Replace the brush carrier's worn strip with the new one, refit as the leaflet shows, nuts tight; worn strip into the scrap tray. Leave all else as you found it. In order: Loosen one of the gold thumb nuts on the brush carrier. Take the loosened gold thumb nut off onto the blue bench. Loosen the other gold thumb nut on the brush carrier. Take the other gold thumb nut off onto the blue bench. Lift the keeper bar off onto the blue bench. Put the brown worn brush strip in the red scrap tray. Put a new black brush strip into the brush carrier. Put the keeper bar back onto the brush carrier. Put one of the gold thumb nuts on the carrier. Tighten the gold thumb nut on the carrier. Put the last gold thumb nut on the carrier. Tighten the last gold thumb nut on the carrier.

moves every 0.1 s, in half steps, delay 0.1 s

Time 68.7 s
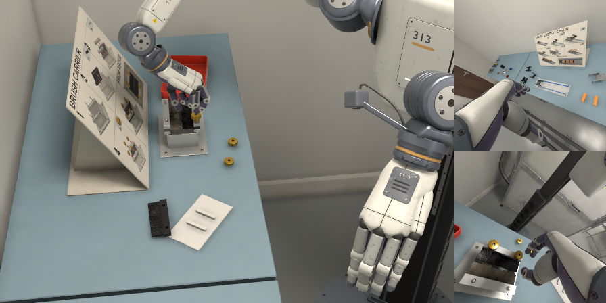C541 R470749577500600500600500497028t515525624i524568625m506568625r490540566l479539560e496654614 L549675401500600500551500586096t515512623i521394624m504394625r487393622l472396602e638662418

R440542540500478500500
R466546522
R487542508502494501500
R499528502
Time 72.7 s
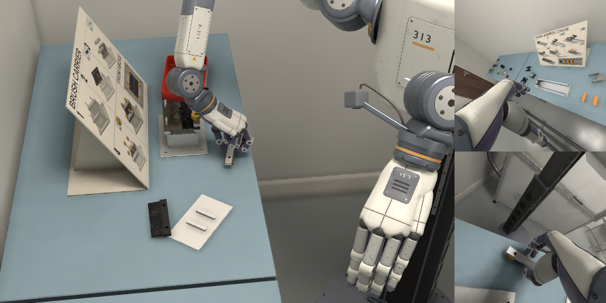C541 R499774568500600500599500487027t515526624i524568625m506568625r490541560l478541554e491660610 L549675401500600500551500586096t515512623i521394624m504394625r487393622l472396602e638661418

R500490500r500500504l500500503
R500478500500502500500t500493500i499506500m500506500l500500502
R494454501500510500500t500489500i499511500m500511500r500500502
R488434506500524500500
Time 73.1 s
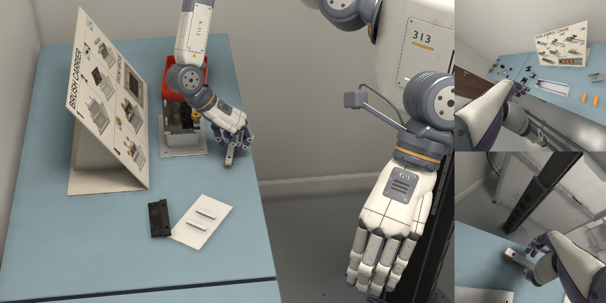C541 R499771568500600500599500485034t515523624i524571625m506571625r490541564l478540558e492659611 L549675401500600500551500586096t515512623i521394624m504394625r487393622l472396602e638661418

R476426512500548500500i500506500l500500501e554448545
R465430517500570500500e563448546
R459442519500586500500t501499501e567458547
R455454521500592500500l501499501e563462539
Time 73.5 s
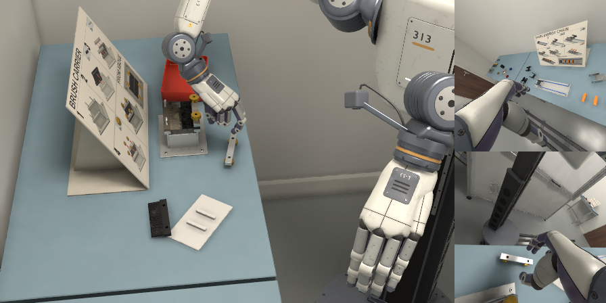C541 R493756570500600500586500449049t514515624i523579625m506579625r490541566l478540559e502648619 L549675401500600500551500586096t515512623i521394624m504394625r487393622l472396602e638661417

R450466520500596500500e561470535
R452474522499594502500
R453478520499596502500
R453482520499598502500
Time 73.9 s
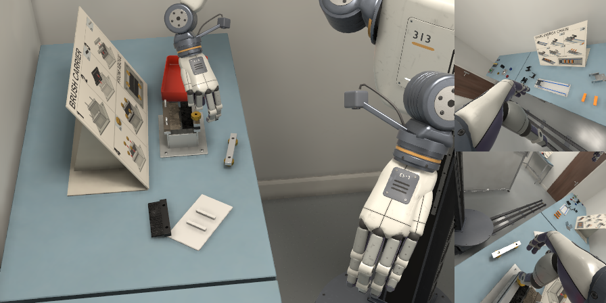C541 R484750574500600501542500409050t515514625i524579625m506579625r490540566l479539560e514642626 L549675401500600500551500586096t515512623i521394624m504394625r487393622l472396602e638662418

R452486522500598500500
R452490522500596500500
R452494522500596500500
R452498522502598501500
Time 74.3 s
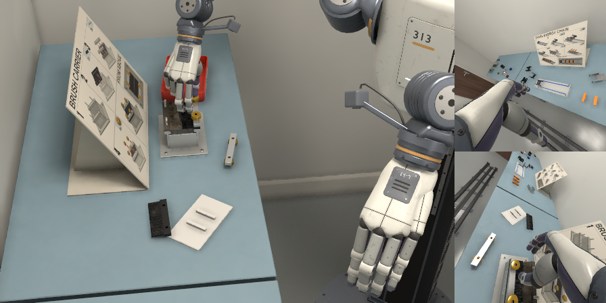C541 R474747578501600500473500404050t515514625i524579625m506579625r490540566l479539560e523637629 L549675401500600500551500586096t515512623i521394624m504394625r487393622l472396602e638661418

R453500520500598503500
R451504519500596503500
R454510518500592500500e474500488
R461514516500580500500e461504482
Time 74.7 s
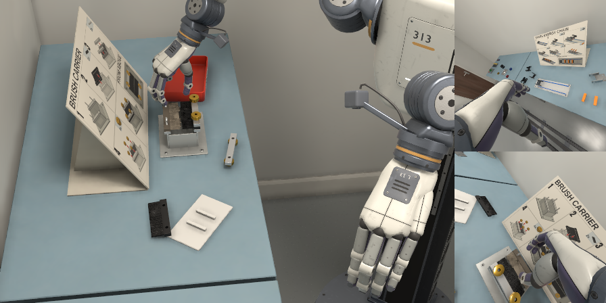C541 R463747584500600500412500452050t515514625i524579625m506579625r490540566l479539560e524634628 L549675401500600500551500586096t515512623i521394624m504394625r487393622l472396602e638661418

R470518510502558501500e465512487
R482520504502536501500
R492512501502516501500
hold
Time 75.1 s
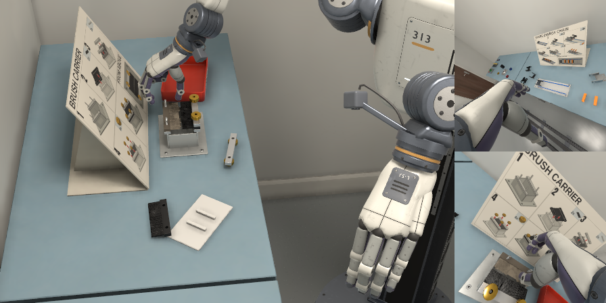C541 R458750586500600500401500486050t515514625i524579625m506579625r490540566l479539560e517636625 L549676401500600500551500586096t515512623i521394624m504394625r487393622l472396602e638661418

R500500500
hold
hold
hold
hold
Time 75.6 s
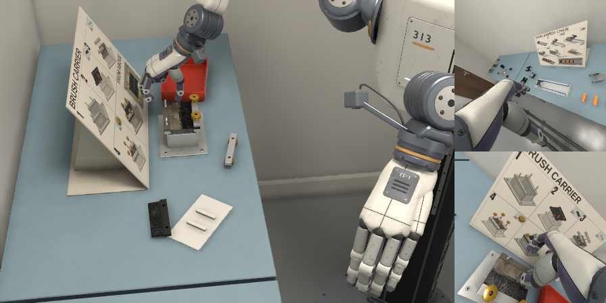C541 R457750586500600500401500488050t515514625i524579625m506579625r490540566l479539560e517637625 L549675401500600500551500586096t515512623i521394624m504394625r487393622l472396602e638661418

R501502498
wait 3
Rt500499500i500501501m500499500
Rt499494501i498508502m499490497
Rt499484501i495517501m499472479
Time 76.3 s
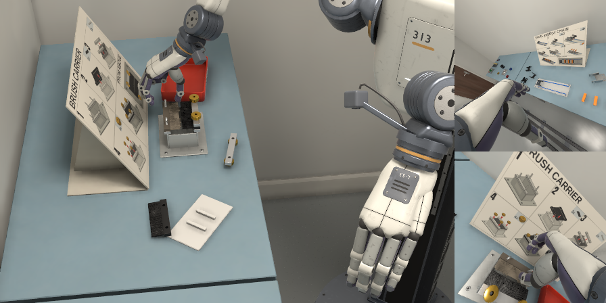C541 R457751586500600500401500488050t515514625i524579625m506579625r490540566l479539560e517637625 L549675401500600500551500586096t515512623i521394624m504394625r487393622l472396602e638661418

Rt500478499i494522498m500466459
Rt501480497i494517496m501478460
Rm501491474
Rm501499488
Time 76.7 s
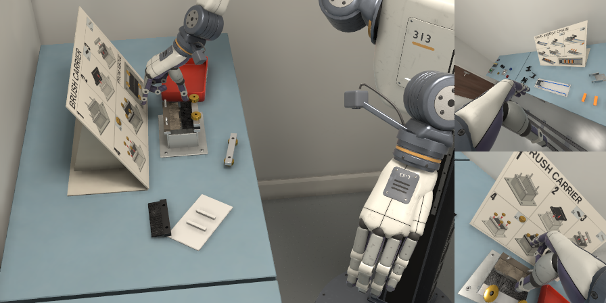C541 R457751586500600500401500488065t515494625i518602625m505545588r490540566l479539560e517637625 L549675401500600500551500586096t515512623i521394624m504394625r487393622l472396602e638661418

Rm500499494
Rm500500496
hold
Rm500500499
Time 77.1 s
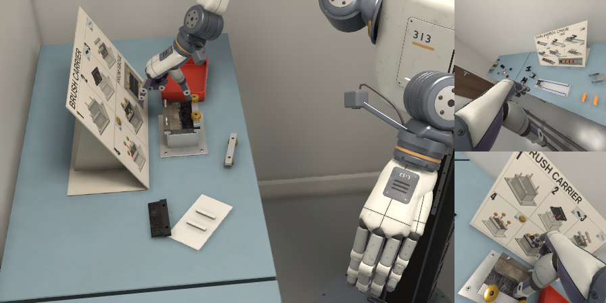C541 R457751586500600500401500488071t515488623i516605623m506544575r490540566l479539560e517637625 L549675401500600500551500586096t515512623i521394624m504394625r487393622l472396602e638661418

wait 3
R500508500t499510502i499490502
R500518500t500516500i499481496
R500524500t500517497i500482494
R497524500t500512493i500485485
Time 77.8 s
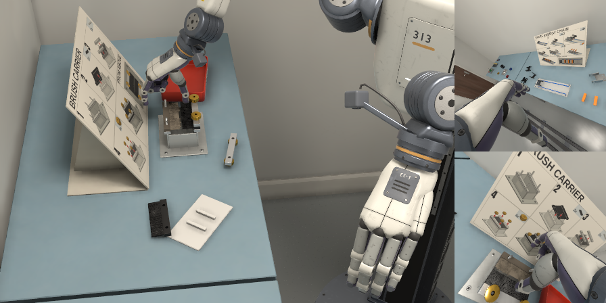C541 R457753586500600500401500488052t515500624i515590623m506544575r490540566l479539560e516639626 L549675401500600500551500586096t515512623i521394624m504394625r487393622l472396602e638661418

R499522502500502500500t500512486i501488487
R500522500t500510486i501489491
R500522500t501512489i502490496
R500522500t502511495i501494499
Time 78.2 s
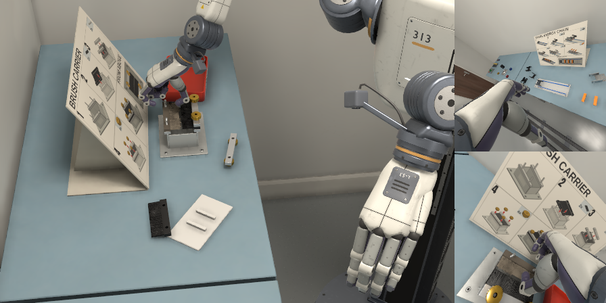C541 R457758586500600500401500489029t516515609i516574608m506544575r490540566l479539560e514643627 L549675401500600500551500586096t515512623i521394624m504394625r487393622l472396602e638661418

R500522500t502510499i501495500
R500520500t500500499i500499499m500500499
R500518500t499500499i500497499m500500497r500500498l500501498
R500516500t500499500i500499500m500499500r500500501l500501500
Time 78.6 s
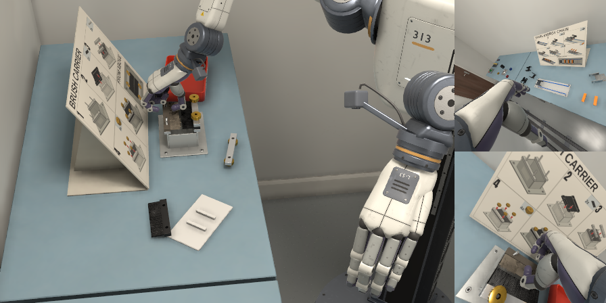C541 R457762586500600500401500489018t517523606i517569607m506544574r490540566l479539560e513647627 L549675401500600500551500586096t515512623i521394624m504394625r487393622l472396602e638661418

R500516500t500503500m500500501r500500501l500500501
R500514500t501500500r500500501l500499501
R500510500t500503499i500496499m500501499r500500499l500500499
R502508501t500501500i500499500m500501500r500500499l500500499
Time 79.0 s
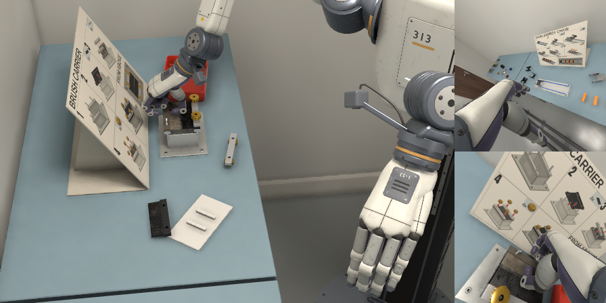C541 R457765586500600500401500489016t517524606i517568608m506543574r490540566l479539560e512650627 L549675401500600500551500586096t515512623i521394624m504394625r487393622l472396602e638661418

R500506500t500503499i500497499m500500499r500500499l500500499
R500504500t500509501i500496501m500500501r500500501l500500501
Rt501510501
Ri500496501
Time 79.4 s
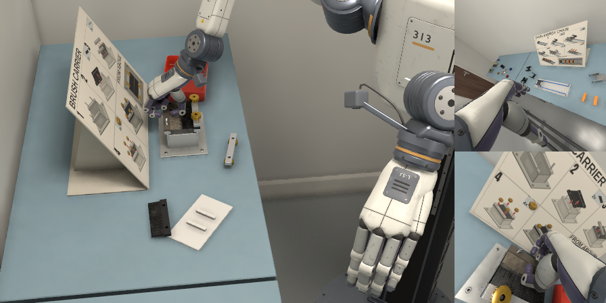C541 R457766586500600500401500489009t517530606i518564608m506544574r490540566l479539559e511651627 L549675401500600500551500586096t515512623i521394624m504394625r487393622l472396602e638661418

Rt501500500i501495500
Rt500496499i500498499r500500499l500500499
Rt500498498i501497498m500500498r500500497l500500498
Rt500500498i501496497m500500497l501500497
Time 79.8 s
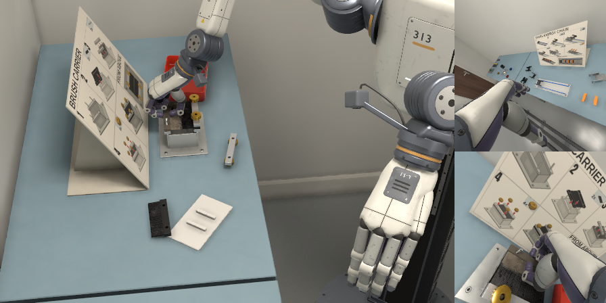C541 R457766586500600500401500489005t518532606i518560608m506544574r490540566l478539559e511651627 L549675401500600500551500586096t515512623i521394624m504394625r487393622l472396602e638661418

Rt501504498i501495498m500500497r500500497
Rt500504499m500500497r500500497l501501497
Rt500505498i500495498m500500497
Rt500506498i501493498m500500497r500500497l500500498
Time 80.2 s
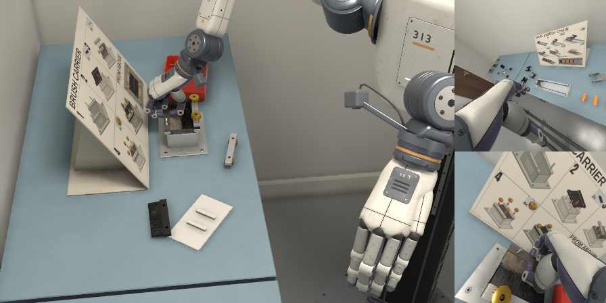C541 R457766586500600500401500489004t518532606i519559607m506544571r490540562l479540556e511651627 L549675401500600500551500586096t515512623i521394624m504394625r487393622l472396602e638661418

R500498500i501492497m500500497r500500497l500500498
R500494500m500500497l500500498
R500488500t501506497m500500497r500501497l500501498
R500482500
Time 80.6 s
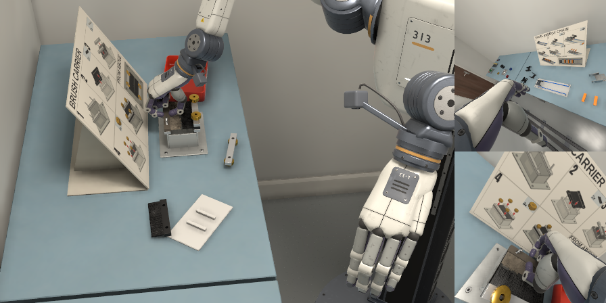C541 R457765586500600500401500489004t517532607i518559608m506544566r491540559l479540553e511651627 L549675401500600500551500586096t515512623i521394624m504394625r487393622l472396602e638661418

R500476500t501507496m500501497l500501498
R500472500r499501499
R500470500
R500468500
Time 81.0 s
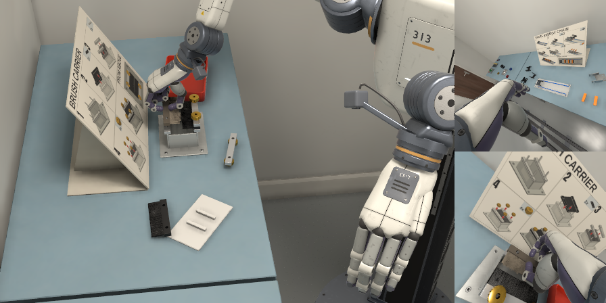C541 R457760586500600500401500489004t518532607i518559608m506545563r490542557l478541551e513647627 L549675401500600500551500586096t515512623i521394624m504394625r487393622l472396602e638661418

R504468515500504500500r500501499
R506468542500508500500
R511476573498514499500
R513490597498518499500
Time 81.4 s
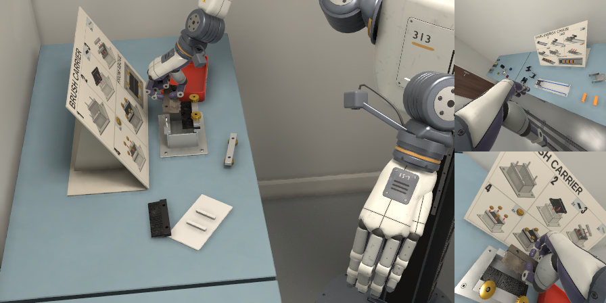C541 R458754591500600500400500492004t518532607i518559608m506545563r490542556l478541551e517641627 L549675401500600500551500586096t515512623i521394624m504394625r487393622l472396602e638661418

R515506608500520500500
R515516611500520500500
R515522611501520498500
R515528608501520498500
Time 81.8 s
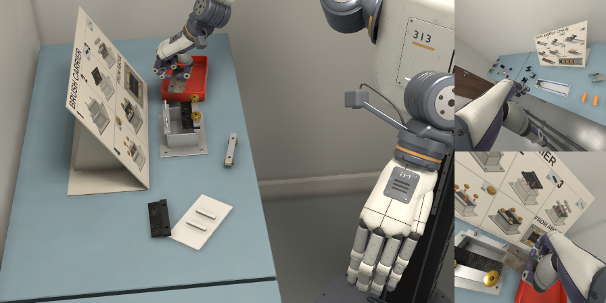C541 R461755611500600500400500505004t518532607i518559608m506545563r490542556l478541551e528640632 L549675401500600500551500586096t515512623i521394624m504394625r487393622l472396602e638661418

R514536602500520500500
R515544601500520500500
R512556588502518501500
R510568567502514501500
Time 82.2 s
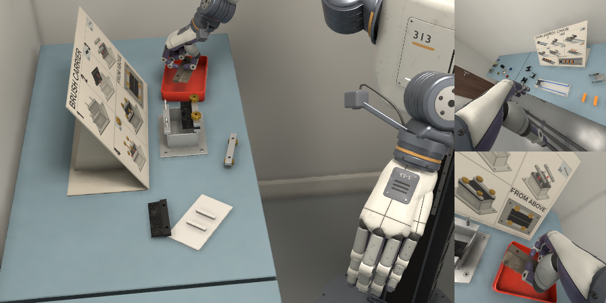C541 R465763635501600499402501521004t518532607i518559608m506545563r490542556l478541551e535647637 L549675401500600500551500586096t515512623i521394624m504394625r487393622l472396602e638661417

R506566539
R503554517
R500540503e487532501
R498526499e488520499
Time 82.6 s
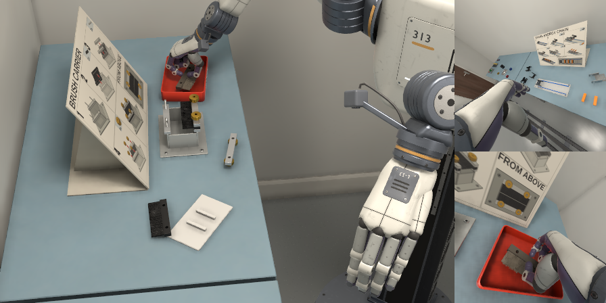C541 R466776642500600499403500525004t518532607i518559608m506545563r490542556l478541551e537661641 L549675401500600500551500586096t515512623i521394624m504394625r487393622l472396602e638661418

R498514499t500503498i501496498e497514500
R500506500500502500500t499500500i500499500e502508501
R502502501t500498500i500502500
Rt500495500i499505500
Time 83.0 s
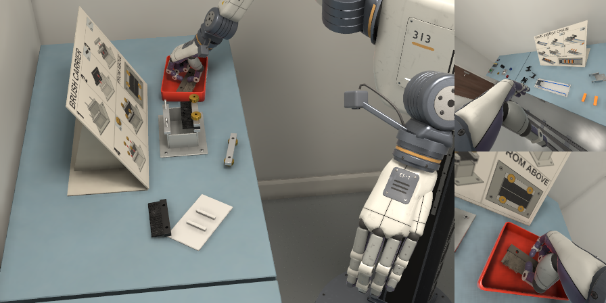C541 R465779642500600500403500526005t518532607i518559608m506545563r490542556l478541551e536664641 L549675401500600500551500586096t515512623i521394624m504394625r487393622l472396602e638661418

Rt500491501i499510500m500499503r500499502l500499502
Rt499495500i499508500m500500506r500497503l501497503
Rm500500506r500498506l500498505
Ri500501499m500500506r500499504
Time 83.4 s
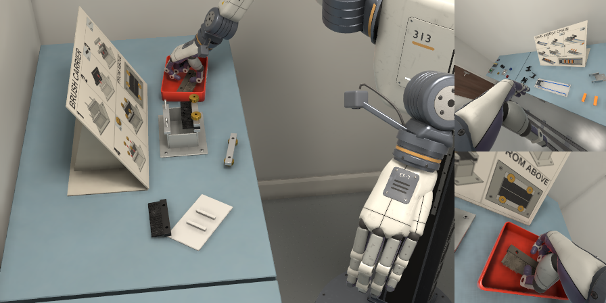C541 R465779642500600500403500526016t518525607i517567608m506544566r490541558l478540553e536664641 L549675401500600500551500586096t515512623i521394624m504394625r487393622l472396602e638661417

Rm500499505r500500503l500500502
R500494500m500499504r500500502l501500502
R500484500m500500503r500500502
R500468500r500500502
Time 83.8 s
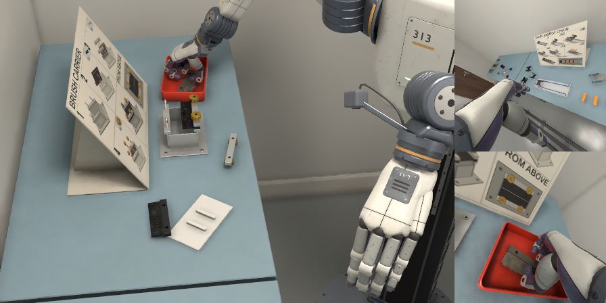C541 R465779642500600500403500526015t517525607i517568607m506543573r490540562l478539556e536663640 L549675401500600500551500586096t515512623i521394624m504394625r487393622l472396602e638661417

R500450500m500500501r500500502l500500502
R501436486500488500500r500500502
R500426460500470500500r500500502
R499430437502452501500
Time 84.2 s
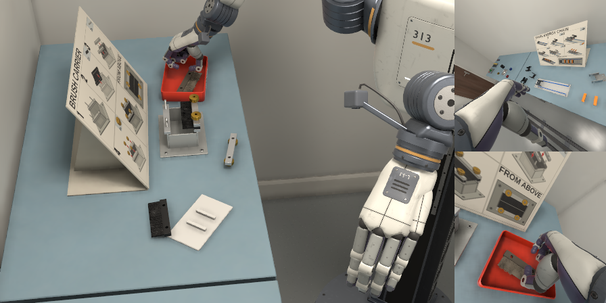C541 R465767640500600500402500520016t517525607i517568607m506544574r490540565l479539559e537654639 L549675401500600500551500586096t515512623i521394624m504394625r487393622l472396602e638661417

R499444420502438501500
R500462413499432502500
R496474410499428502500
R498478409499426502500
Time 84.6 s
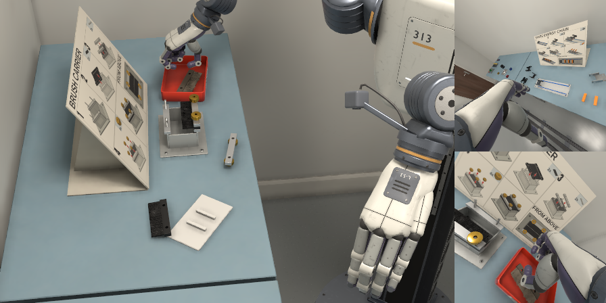C541 R465757626499600501402499483015t517525607i517568607m506544574r490540566l479539559e540645638 L549675401500600500551500586096t515512623i521394624m504394625r487393622l472396602e638661417

R499482407499426502500
R499486407499428502500
R498490404499426502500e468518496
R497492406499426502500
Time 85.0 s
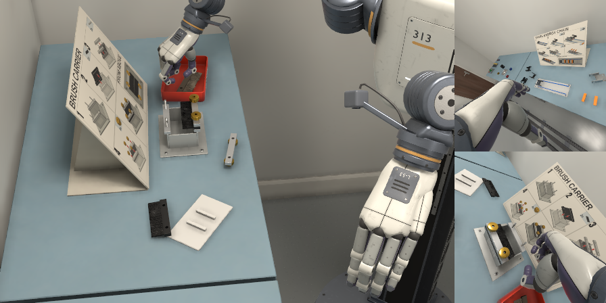C541 R465753604497600500429498430015t517525607i517568607m506544574r490540566l479539559e536645637 L549675401500600500551500586096t515512623i521394624m504394625r487393622l472396602e638661417

R496494408497426500500
R496494408497426500500
R496496408497426500500
R497498406497428500500
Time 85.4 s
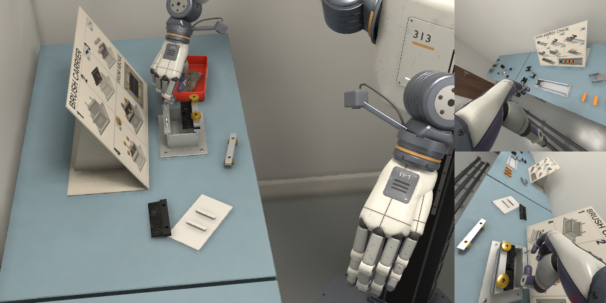C541 R464751585497600498475497403015t517525607i517568607m506544574r490540566l479539559e526649635 L549675401500600500551500586096t515512623i521394624m504394625r487393622l472396602e638661418

R499500407497428500500e426532465
R497502406497428500500e424534459
R496504405497426500500e418540449
R497508406497426500500e416538438
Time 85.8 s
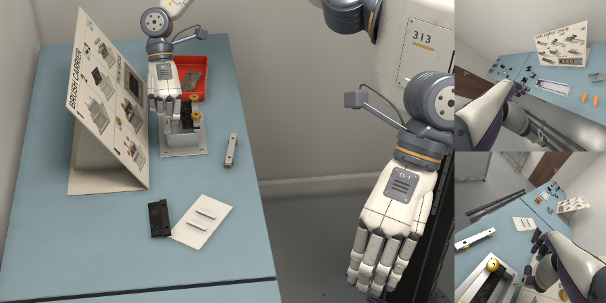C541 R464751565499600495527495404015t517525607i517568607m506544574r490540566l479539559e510655627 L549675401500600500551500586096t515512623i521394624m504394625r487393622l472396602e638662418

R497508406497426500500e420544433
R497510406498428499500e421550422
R496510405498428499500
R499518407500428500500
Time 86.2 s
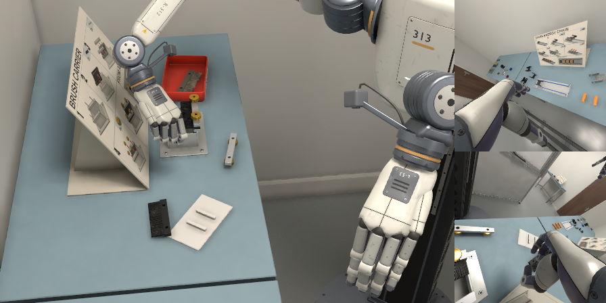C541 R463753545502600493572494431015t517525607i517568607m506544574r490540566l479539559e493664613 L549675401500600500551500586096t515512623i521394624m504394625r487393622l472396602e638661417

R498520404500426500500
R497524406498428499500
R497530406498428499500
R497538413500432500500
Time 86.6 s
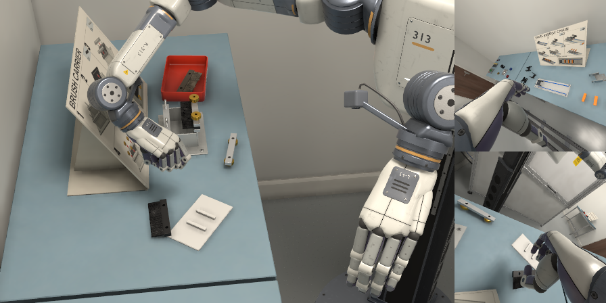C541 R463758526506600494597492477015t517525607i517568607m506544574r490540566l479539559e480675592 L549675401500600500551500586096t515512623i521394624m504394625r487393622l472396602e638661418

R498546422500440500500e478542375
R500548443500456500500
R499544467500474500500
R500532490500490500500
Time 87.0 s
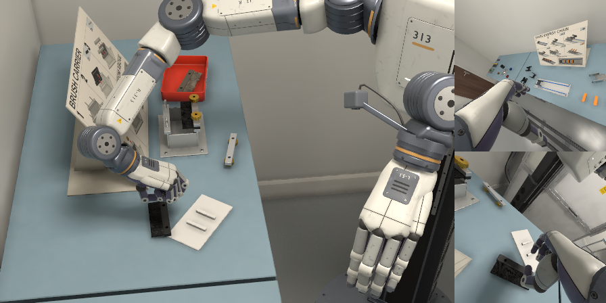C541 R463767512509600497598492516015t517525607i517568607m506544574r490540566l479539559e475685566 L549675401500600500551500586096t515512623i521394624m504394625r487393622l472396602e638661418

hold
hold
R500500500
hold
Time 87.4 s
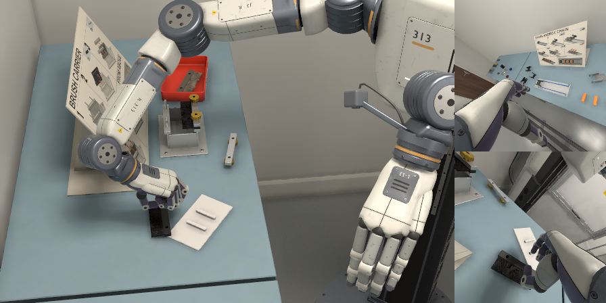C541 R463770511509600497598492518015t517525607i517568607m506544574r490540566l479539559e475687563 L549675401500600500551500586096t515512623i521394624m504394625r487393622l472396602e638661418

R498506499i500499500
R499516502
R499526502503500500500
R499532502
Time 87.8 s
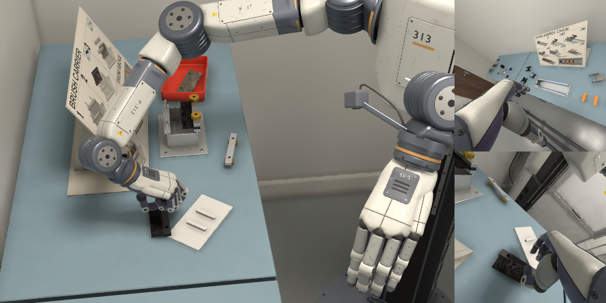C541 R462771511509600497598492518015t517525607i517568607m506543574r490540566l479539559e475688562 L549675401500600500551500586096t515512623i521394624m504394625r487393622l472396602e638661417

R497532500
R500528500
R500522500
R500516500
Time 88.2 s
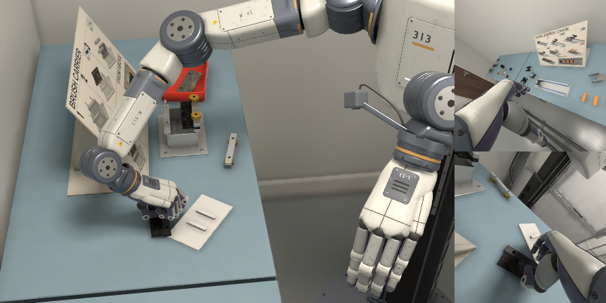C541 R462778511509600498598491518015t517525607i517567607m506543574r490540566l479539559e476691559 L549675401500600500551500586096t515512623i521394624m504394625r487393622l472396602e638661418

R500510500t501511500i501490501
Rt500503499i500498500m500500499r500500499
R500502500t500503500i500497500m499500500r500501500
Rt500500499i500496500m500500501
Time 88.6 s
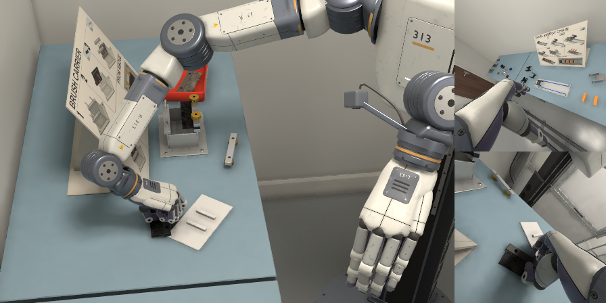C541 R462780511509600498598491518007t517531606i518563608m506543574r490540566l479539559e476693558 L549675401500600500551500586096t515512623i521394624m504394625r487393622l472396602e638661418

Rt500501500m500500501r500500501
Rt501503500i501495500
Rt500504500
Rt500500499i500498499
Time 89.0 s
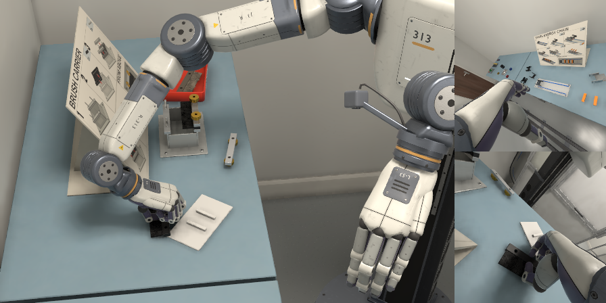C541 R462780511509600498598491518005t517532607i518559609m506543575r490540566l479539559e476693558 L549675401500600500551500586096t515512623i521394624m504394625r487393622l472396602e638661418

Rt500502498i500496497m500500498r500500498l500501499
Rt501505497i501493496m500500497r500500497l501500497
Rt501507497i501493496m500500497l501501497
R500498500m500500497r500500497
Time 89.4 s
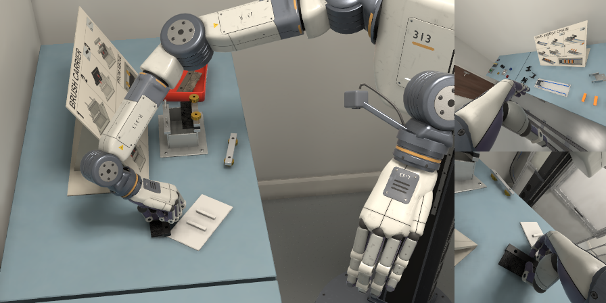C541 R462780511509600498598491518004t517532606i518559608m506543572r490540564l479539557e476693558 L549675401500600500551500586096t515512623i521394624m504394625r487393622l472396602e638661418

R500494500m500500497r500500497l501500498
R500486500m500500497r500500497l500500498
R500476500m500500497r500500497l500500498
R499460504500504500500
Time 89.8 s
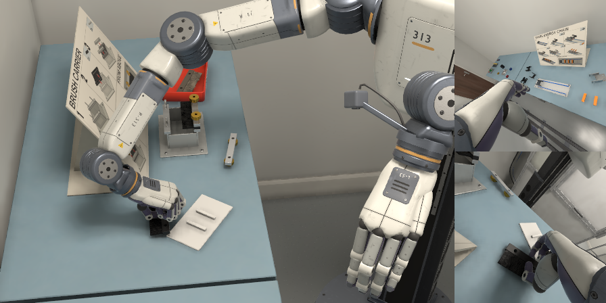C541 R462778511509600498598492518004t518532607i518559608m506543569r490540561l479540555e476692558 L549675401500600500551500586096t515512623i521394624m504394625r487393622l472396602e638661418

R499436512500514500500m500500497r500500497l500501498
R499420529500534500500
R497420548500556500500m500500497r500501498l500501498
R495428564502574501500
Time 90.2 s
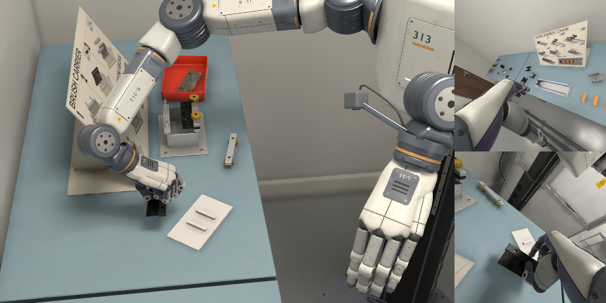C541 R462767514508600497599492507004t518532607i518559608m506544566r491540558l479540553e475685568 L549676401500600500551500586096t515512623i521394624m504394625r487393622l472396602e638661417

R497442572502584501500
R497456575502588501500m500501498r499501499l500501499
R496464576502592501500
R495470574502592501500e567442614
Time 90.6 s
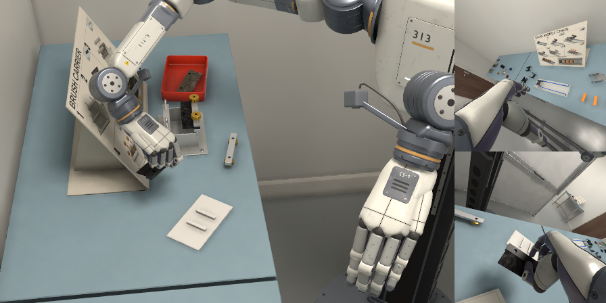C541 R461754530504600495583494444004t518532607i518559608m506544563r490541557l478541551e481674595 L549675401500600500551500586096t515512623i521394624m504394625r487393622l472396602e638661418

R497476575502592501500t500506496i501493497m500501500r500501499e576446603
R497480575500592500500e581448592
R495484578503592500500
R494488575503592500500
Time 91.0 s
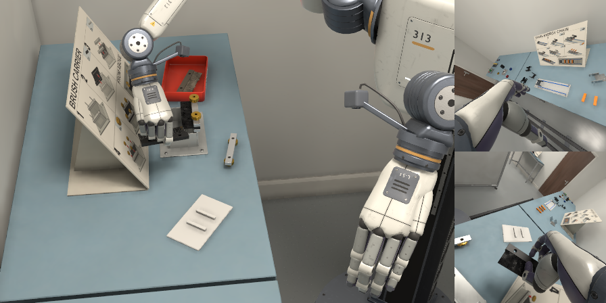C541 R460749543500600495538495408005t518532607i518559608m506545563r490542556l478542551e497662617 L549675401500600500551500586096t515512623i521394624m504394625r487393622l472396602e638661417

R495492574503592500500
R494496575501592498500
R494498575501590498500
R493500574503592500500
